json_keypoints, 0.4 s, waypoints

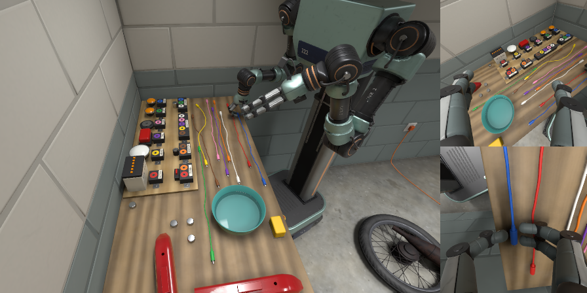R 270 -286 8, 3 -12 -99, 94 -34 7, 16, tips 0 -17 129, 12 16 130, -12 16 130. L 498 117 365, 56 -56 -61, -79 -57 -22, 126, tips 0 75 145, 12 -74 147, -12 -74 147. Base. Camera 872 553 710, -37 -64 -67, -87 49 2
{"right": {"points": [266.7, -272.0, 127.6, 253.2, -279.7, 7.2, 287.0, -292.1, 9.7], "thumb": [0.0, -17.2, 129.3], "index": [11.5, 16.0, 130.4], "middle": [-11.5, 16.0, 130.4]}, "left": {"points": [430.7, 183.4, 438.1, 440.3, 75.2, 349.0, 556.4, 158.1, 380.6], "thumb": [0.0, 75.1, 145.4], "index": [11.5, -74.1, 146.5], "middle": [-11.5, -74.1, 146.5]}, "base": [0.0, 0.0, 0.000]}

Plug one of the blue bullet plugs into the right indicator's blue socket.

{"right": {"points": [266.5, -272.3, 120.8, 253.1, -280.0, 0.4, 287.0, -292.4, 2.9], "thumb": [0.0, -17.1, 129.2], "index": [11.5, 16.1, 130.4], "middle": [-11.5, 16.1, 130.4]}, "left": {"points": [430.6, 183.0, 437.9, 440.2, 74.8, 348.8, 556.3, 157.7, 380.5]}}
